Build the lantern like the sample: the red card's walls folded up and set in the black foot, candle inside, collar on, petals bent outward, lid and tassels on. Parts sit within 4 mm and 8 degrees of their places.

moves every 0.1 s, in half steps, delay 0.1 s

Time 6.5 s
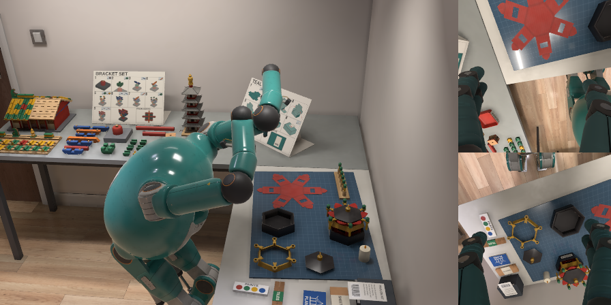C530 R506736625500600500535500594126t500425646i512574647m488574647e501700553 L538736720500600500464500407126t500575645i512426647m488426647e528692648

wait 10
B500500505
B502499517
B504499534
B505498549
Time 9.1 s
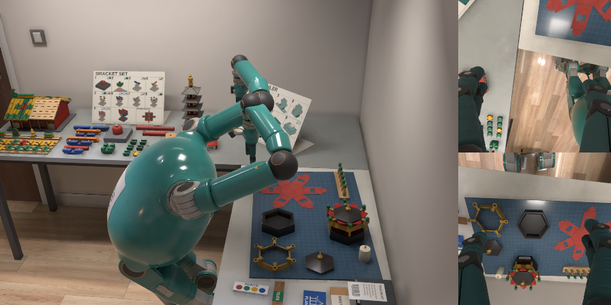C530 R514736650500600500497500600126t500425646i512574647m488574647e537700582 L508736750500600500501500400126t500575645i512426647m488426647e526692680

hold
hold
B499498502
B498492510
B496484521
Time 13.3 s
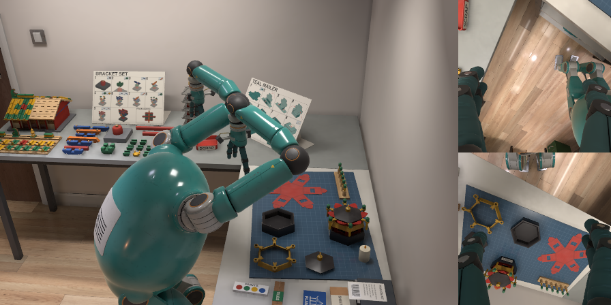C530 R502736646500600500464500593126t500425646i512574647m488574647e547700589 L462736738500600500535500406126t500575645i512426647m488426647e503692678

hold
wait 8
R508506506500510500500t500508500i500492500m500492500
R517514514500520500500t500512500i500488500m500488500
R527520521500528500500t500511500i500489500m500489500
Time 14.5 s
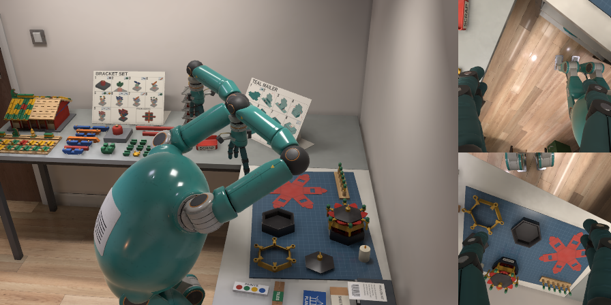C530 R504738647500600500470500595117t500432646i512566647m488566647e547701589 L462736738500600500535500406126t500575645i512426647m488426647e503692678

R532524528500534500500t500509499i500490499m500490499
R533526529500538500500t500507500i500489500m500489500
R532526528500538500500t500506500i500489500m500489500
R533526526500538500500t500506500i500488500m500488500e502504501
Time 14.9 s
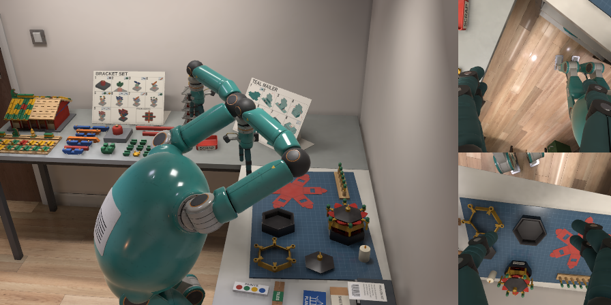C530 R511743653500600499496501600094t500442646i512553647m488553647e548704590 L462736738500600500535500406126t500575645i512426647m488426647e503692678

R533528526500538500500t500507500i500489497m500489497
R532528528501538498500t500507500i500489493m500489493
R530528526501538498500t500508500i500488487m500488487
R531528525500538500500t500508498i500488487m500488487
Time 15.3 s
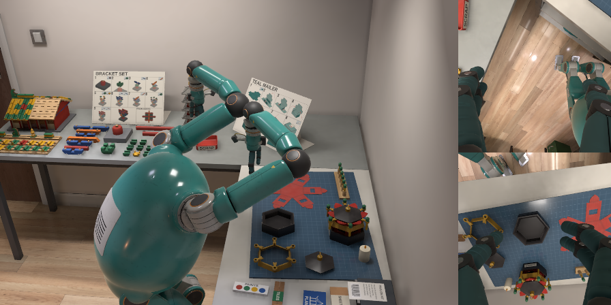C530 R518749659500600499525501597071t500450646i512538640m488538640e548705592 L462736738500600500535500406126t500575645i512426647m488426647e503692678

R531528525500536500500t500509494i500489491m500489491
R531530525501538498500t500509490i500490495m500490495
R530530526501538498500t500510487i500492498m500492498
R530530526500538500500t500511489
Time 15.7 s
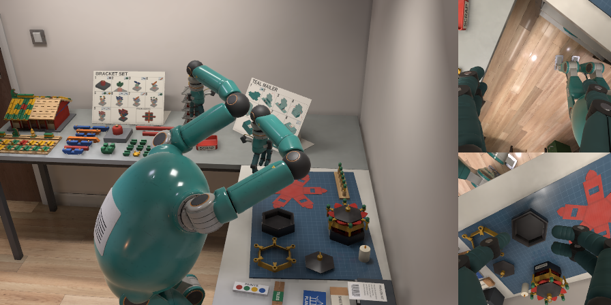C530 R525755664500600499551500586046t500463636i512525631m488525631e548708594 L462736738500600500535500406126t500575645i512426647m488426647e503692678

R530530526500538500500t500509493e499508512
R530532524500538500500t500507497i500499500m500499500e499508512
R530532524501536498500t500506499e499508512
R530532524501536498500t500495504i500499500m500499500
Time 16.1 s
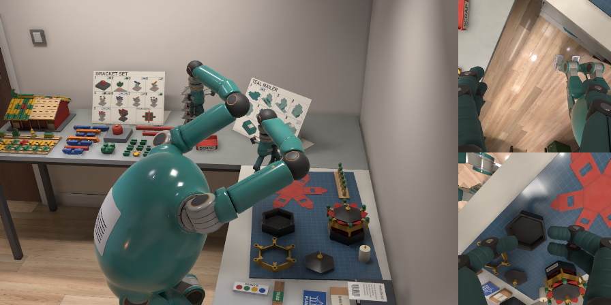C530 R531762670500600499573501569033t500473629i512523630m488523630e548710597 L462736738500600500535500406126t500575645i512426647m488426647e503692678

R527532524502538501500t500503500i500500501m500500501
R527534524500538500500i500500501m500500501
R527536524500538500500i500501500m500501500
R528536522500538500500i500500499m500500499
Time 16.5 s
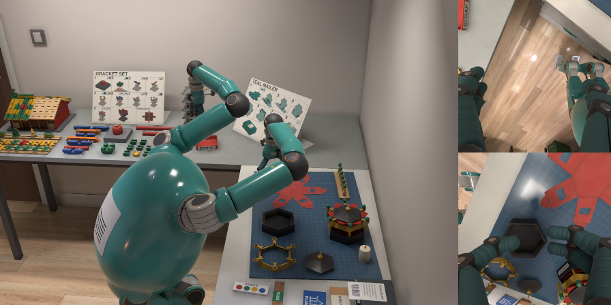C530 R537769675500600499589501545031t500475629i512523631m488523631e548714601 L462736738500600500535500406126t500575645i512426647m488426647e503692678

R527536521501538498500t500501500
R527536521501538498500
R524538521500536500500
R524540521500536500500
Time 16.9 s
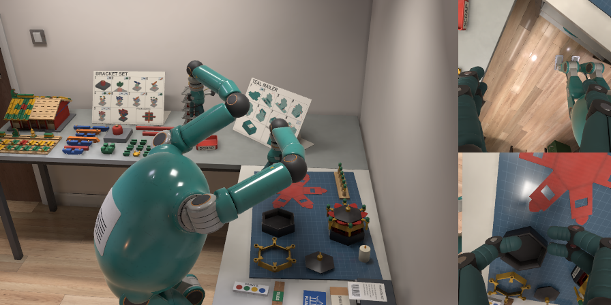C530 R543777679500600500598501519030t500476630i512523630m488523630e547718604 L462736738500600500535500406126t500575645i512426647m488426647e503692678

R524540519501538498500
R522540517501538498500
R520542516500538500500
R519544515500538500500
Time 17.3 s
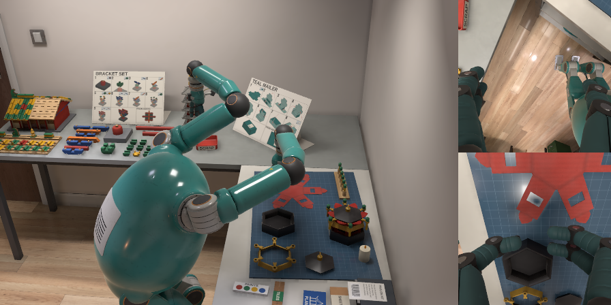C530 R547786683500600500600500491030t500476630i512523630m488523630e546723608 L462736738500600500535500406126t500575645i512426647m488426647e503692678

R519544515500538500500
R514546514500538500500
R511548511500536500500
R509548507501536498500
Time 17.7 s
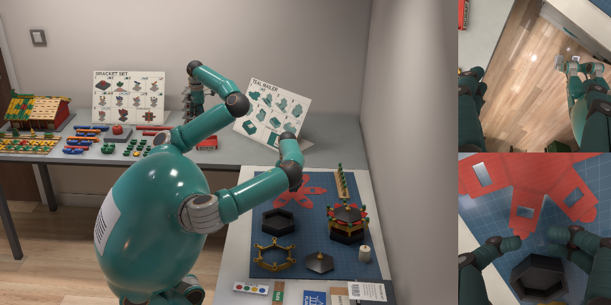C530 R551796686499600500593500464030t500476630i512523630m488523630e545729612 L462736738500600500535500406126t500575645i512426647m488426647e503692678

R508546506501536498500
R505544504500528500500
R502536501500518500500
R500520500
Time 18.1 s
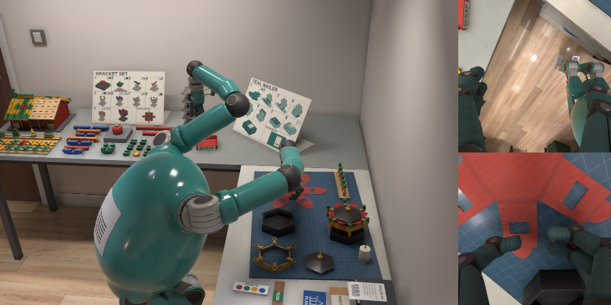C530 R552805687500600500584500445030t500476630i512523630m488523630e544734613 L462736738500600500535500406126t500575645i512426647m488426647e503692678

R500508500
hold
R500500500
R500500500t500504500i500496500m500496500
R502512504t500505500
